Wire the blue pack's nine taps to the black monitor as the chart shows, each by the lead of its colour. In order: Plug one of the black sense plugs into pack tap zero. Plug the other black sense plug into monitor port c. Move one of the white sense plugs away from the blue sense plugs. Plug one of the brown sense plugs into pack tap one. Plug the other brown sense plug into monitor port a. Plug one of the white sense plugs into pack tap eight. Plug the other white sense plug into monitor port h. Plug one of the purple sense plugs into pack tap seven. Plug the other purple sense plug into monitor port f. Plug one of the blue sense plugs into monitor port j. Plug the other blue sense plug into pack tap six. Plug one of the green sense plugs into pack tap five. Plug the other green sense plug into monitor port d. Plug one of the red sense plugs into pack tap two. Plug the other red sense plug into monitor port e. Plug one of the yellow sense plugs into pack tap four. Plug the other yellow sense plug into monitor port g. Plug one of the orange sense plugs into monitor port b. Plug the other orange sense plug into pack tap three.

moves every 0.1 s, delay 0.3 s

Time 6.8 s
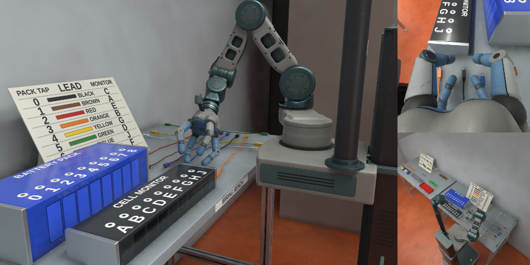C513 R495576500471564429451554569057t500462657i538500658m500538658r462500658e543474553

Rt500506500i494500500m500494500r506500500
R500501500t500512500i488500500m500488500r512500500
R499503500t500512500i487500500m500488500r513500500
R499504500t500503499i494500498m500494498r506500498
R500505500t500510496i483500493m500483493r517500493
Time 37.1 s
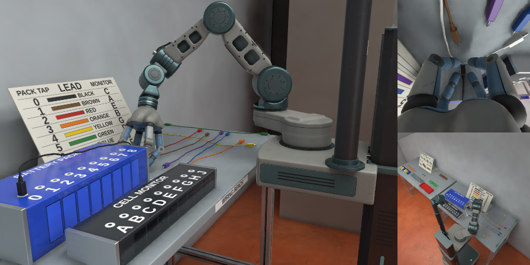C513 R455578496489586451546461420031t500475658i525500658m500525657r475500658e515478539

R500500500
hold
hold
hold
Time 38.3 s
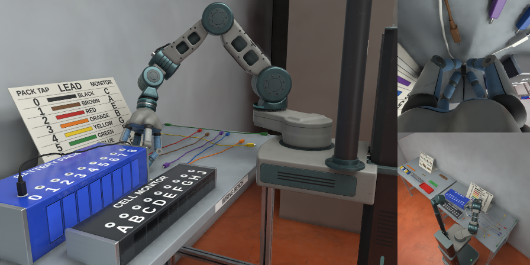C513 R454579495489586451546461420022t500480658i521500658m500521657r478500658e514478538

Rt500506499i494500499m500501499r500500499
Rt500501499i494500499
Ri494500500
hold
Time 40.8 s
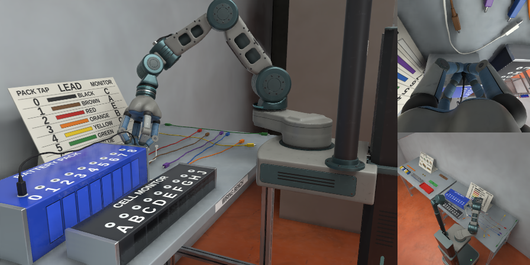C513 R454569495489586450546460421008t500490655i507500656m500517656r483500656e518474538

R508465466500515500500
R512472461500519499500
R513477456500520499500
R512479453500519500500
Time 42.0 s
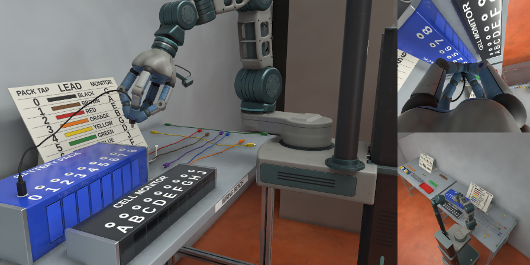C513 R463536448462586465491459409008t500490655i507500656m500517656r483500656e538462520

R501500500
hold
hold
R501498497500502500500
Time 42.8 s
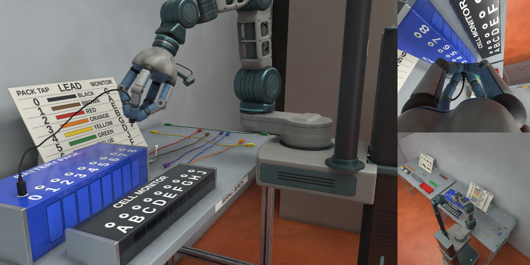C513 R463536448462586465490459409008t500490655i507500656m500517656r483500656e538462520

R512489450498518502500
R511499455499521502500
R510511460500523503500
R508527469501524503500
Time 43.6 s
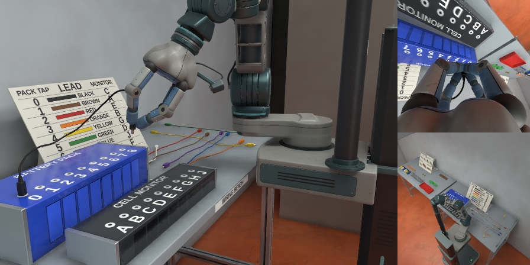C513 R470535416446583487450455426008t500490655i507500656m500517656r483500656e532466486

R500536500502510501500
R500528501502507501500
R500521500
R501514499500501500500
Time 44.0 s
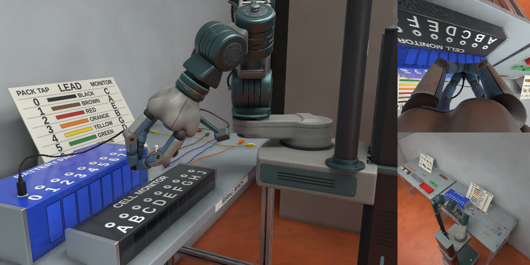C513 R471555413442581506432456441008t500490655i507500656m500517656r483500656e531474465

R501508501500501500500
hold
hold
hold
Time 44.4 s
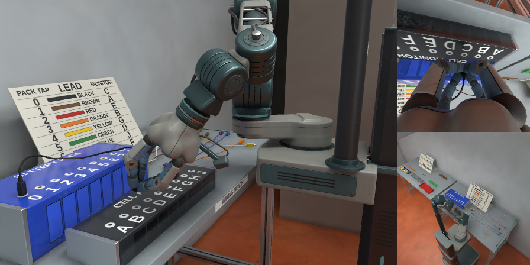C513 R471564413442581512428457445008t500490655i507500656m500517656r483500656e531478459

R500500500
hold
hold
R500501500500500499500
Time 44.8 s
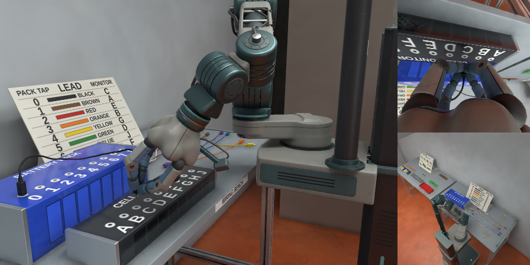C513 R471565413442581512428457445008t500490655i507500656m500517656r483500656e531479459

R500503499
R499504499499500498500
R499505498499500497500
R499505499
R500506500
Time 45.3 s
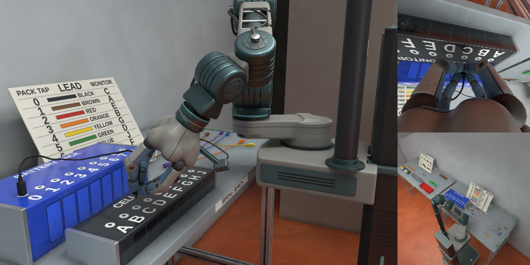C513 R471566413443581512428458445008t500490655i507500656m500517656r483500656e530479458

R501505500
R500505500
R500504500
R500503500
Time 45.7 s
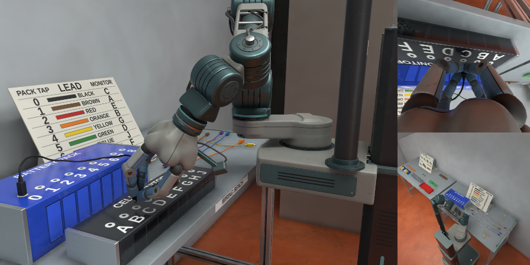C513 R470568412445583512427459446008t500490655i507500656m500517656r483500656e529480458

R500503500e500504502
R500503500
R500503500
R499504500499500497500
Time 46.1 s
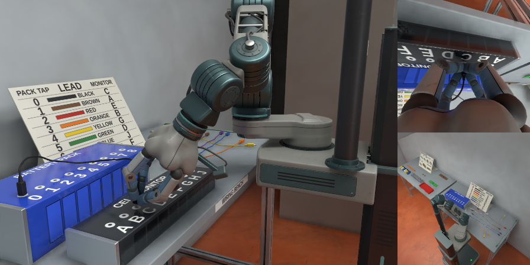C513 R471570412445583512427459446008t500490655i507500656m500517656r483500656e529480457

R499504500498500494500
R498505501498500490500
R499506500497500487500
R499508500497499486500
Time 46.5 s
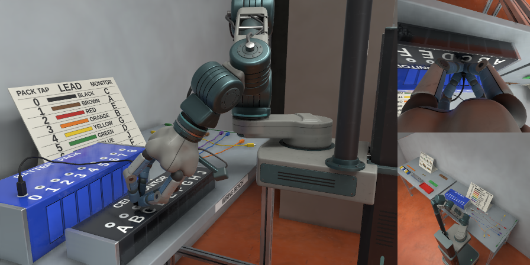C513 R471571412446583511426460446008t500490655i507500656m500517656r483500656e529481458

R499509501497499487500
R500508500
R500500499500500501500r529500481
hold
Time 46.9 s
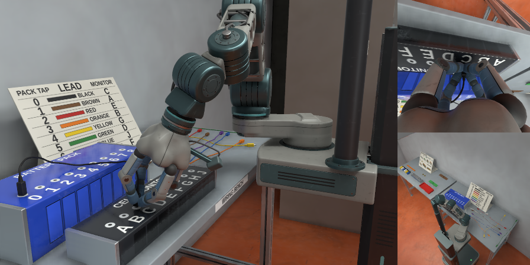C513 R470571413459591508421469448008t500490655i507500656m500517656r483500656e524480462

hold
hold
hold
R501501499
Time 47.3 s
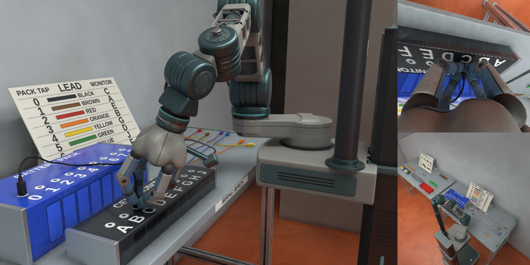C513 R470572413462592507420470448008t500490655i507500656m500517656r483500656e523480463

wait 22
R500500500500500500500
hold
hold
hold
Rt500517490i473500480m500473483r528500483
Rt500508495i486500489m500482490r518500490
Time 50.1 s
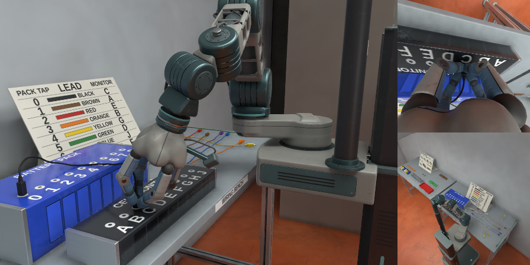C513 R470572413462592507420470448008t500490655i507500656m500517656r483500656e523480463

R501500499t500495500i505500498m500497498r503500498
Rt500489502i514500501m500504501r496500501
Ri513500502m500504502r496500502
Rt500493502m500503502r496500502
Rt500494502m500503502
R500499500i504500501m500501500
R502496500t500492502i507500501m500501500r497500500
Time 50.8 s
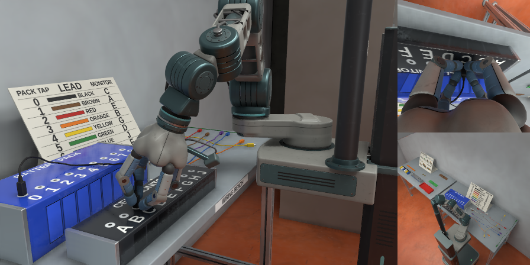C513 R470572412462592507420470448018t500483656i517500656m500520657r480500657e523480463

R507492499t500492502i505500501
R514487499t500496500i502500500r499500499
R521482499500499499500t500501499
R522477503t500493500i509500500m500510500r492500500
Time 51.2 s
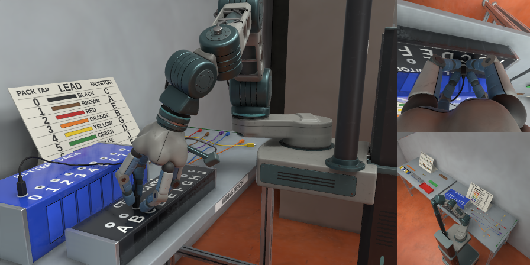C513 R470571412462592507420471448025t500478657i522500657m500523658r477500658e524480463

R518473513501497497500t500487500i515500500m500516500r486500500
R512472525502495494500
R506476540503493492500i508500500
R502482549504491490500
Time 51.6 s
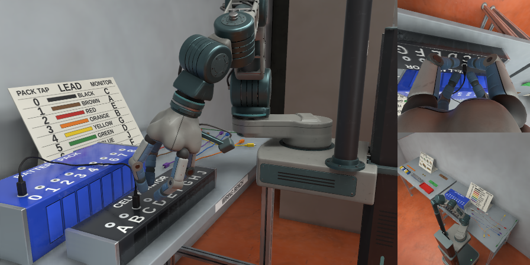C513 R478563412462592506420471448031t500474657i525500657m500524658r475500658e528475467

R501489555504490489500
R502495557504490489500
R502498558504491489500
R502499558504491489500
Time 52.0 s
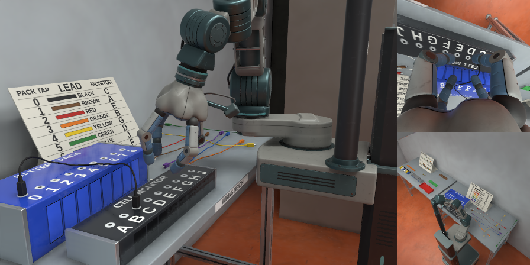C513 R482553427471596506423481439058t500461658i538500658m500538658r462500658e529468483

R502500558503491489500
R502501557502491490500
R502502557502491490500
R502505556501491489500
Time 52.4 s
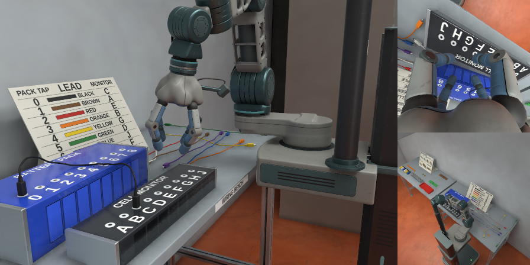C513 R483552451485599508431495427058t500461658i538500658m500539658r462500658e531464502

R503510554500491488500
R503518550500491488500
R502528543499490489500
R502535534498491490500
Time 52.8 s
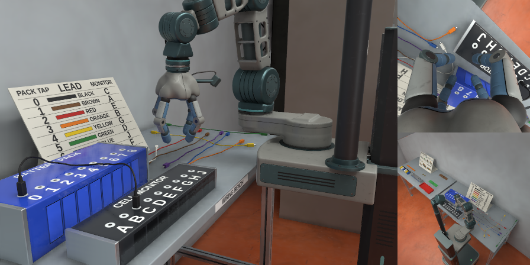C513 R485553476498600509442506418058t500461658i538500658m500539658r462500658e535463516

R502537524498493491500
R501535514499495493500
R500528506499497496500
R501521503
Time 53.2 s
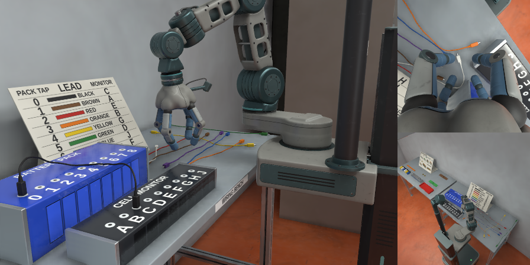C513 R486564494514599508456513411058t500461658i538500658m500539658r462500658e532464521

R501513501500499500500
R501507500
hold
R500500500
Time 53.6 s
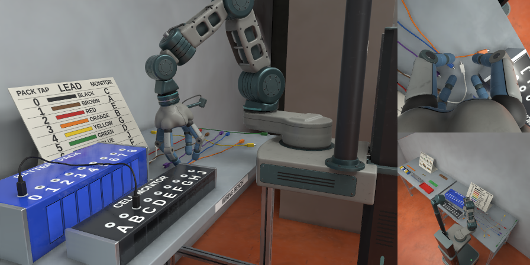C513 R487577498521598507462514409058t500461658i538500658m500539658r462500658e524468519

hold
hold
R500502500t500510500i490500500m500489500r510500500
R500503501500499500500t500512500i488500500m500487500r512500500
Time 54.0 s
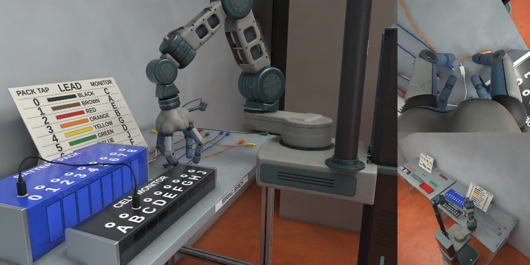C513 R487578498521598507463515408058t500461658i538500658m500539658r462500658e523468518

R499504501500498500500t500512500i488500500m500488500r512500500
R499505501t500506498i490500497m500490497r510500497
R499505501500499500500t500503500i497500500m500497500r503500500
R499504501500499500500t500507497i490500496m500489495r510500496
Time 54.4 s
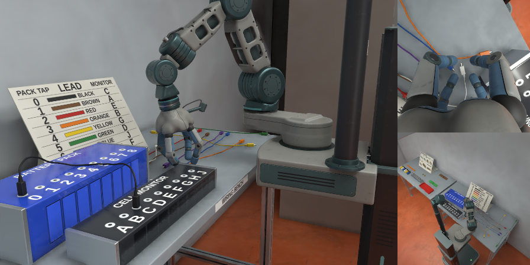C513 R487579498521598507464515408040t500470658i530500658m500530658r470500658e522468518

R499504501500498500500t500499501i502500501m500501501r498500501
R499505500t500504498i493500497m500493497r507500497
R500507500t500497502i504500502m500505502r496500502
R500509500
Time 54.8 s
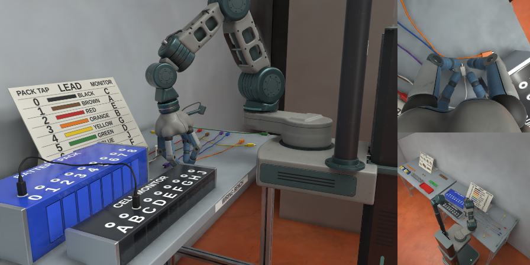C513 R487581499520598508465515407025t500477656i521500656m500521656r478500656e521469518

R501509500i505500502
R500508500t500499500e497505500
R500506500
Rt500506500i495500500m500496501r504500501
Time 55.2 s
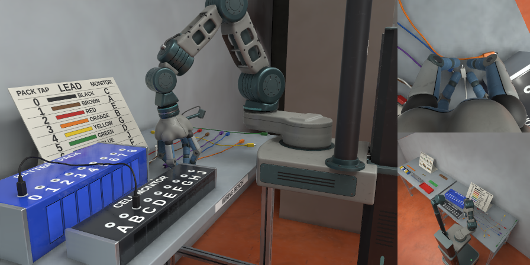C513 R487585499521598508466515407029t500475658i523500657m500523657r477500657e519470517

R500506500t500503499i497500499m500499500r501500500
Rt500509496i487500494m500489495r511500495
Rt500515492i477500487m500478488r521500488
Rt500519489i470500481m500470482r529500482
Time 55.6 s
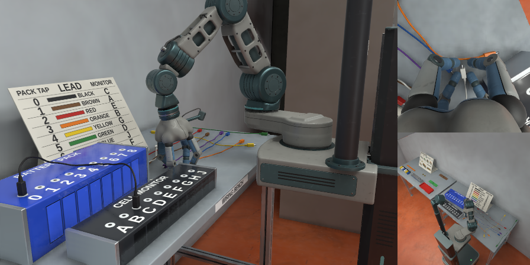C513 R486586498520598508466514407025t500477658i523500657m500522657r479500656e519471517

R502503502t500514492i478500486
Rt500510494i485500491
Rm500474484
hold
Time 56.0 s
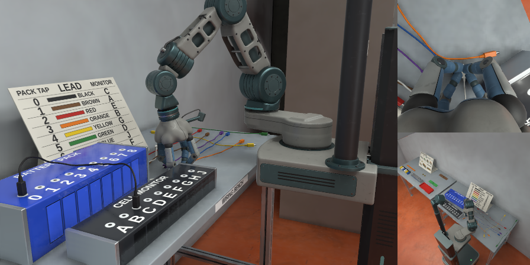C513 R486586498520598508466514407010t500489652i508500649m500518654r483500654e518471517

R501501502
R501497502i485500490
R501492502
R500487500
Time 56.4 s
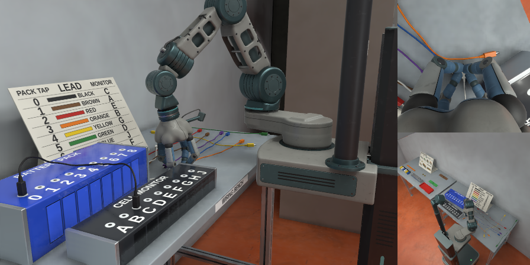C513 R486586498520598508466514407010t500489651i508500650m500518654r483500654e518471517

R500484500
R500485500
R500490500
hold
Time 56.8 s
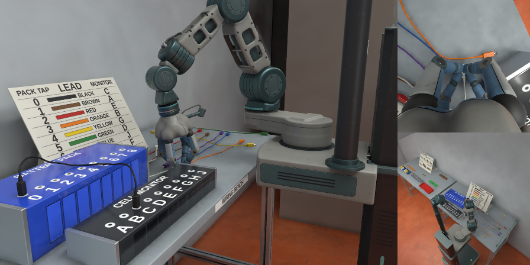C513 R487582499520598508466515407009t500489651i508500650m500517654r483500654e520470518

hold
hold
R499496501
R497490502
R495479503499500501500
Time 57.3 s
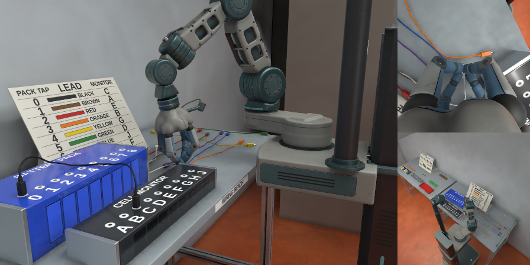C513 R487579499520598508466515407009t500489651i508500650m500517654r483500654e522469519

R494468505499499502500
R493458508499499503500
R494453512499500504500
R498451518499500504500
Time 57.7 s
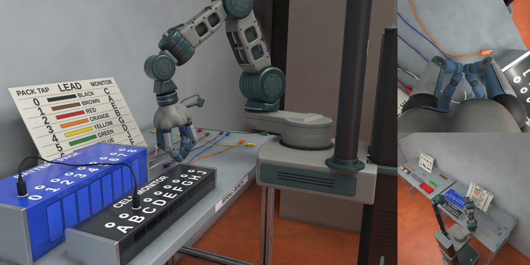C513 R485574499520598507466514407009t500489651i508500650m500517654r483500654e524468520

R504452523498500503500
R511459528498500502500
R519469533499499501500
R528485534
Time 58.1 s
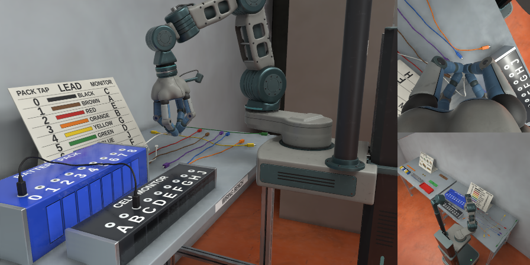C513 R483555505514599506466510406009t500489651i508500650m500517654r483500654e536463527

R533501532
R535518526501499498500
R534531519501499497500
R532539510502499497500
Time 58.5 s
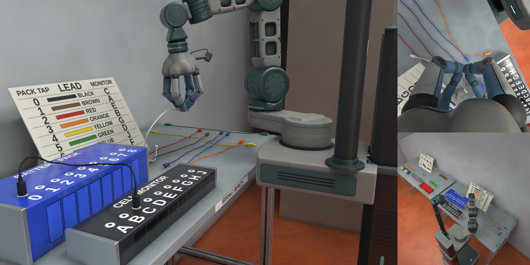C513 R491542518511599504467507406009t500489651i508500650m500517654r483500654e551462535

R530543502502499497500
R529545498502499497500
R530545497501499497500
R531541501501499497500
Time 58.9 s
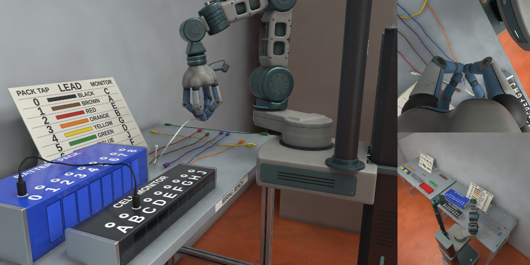C513 R505554526514599505468509406009t500489651i508500650m500517654r483500654e561462539

R532536507501499498500e497503500
R530529512501499499500e506506501
R528522516500500499500e511506501
R525517514e512504500
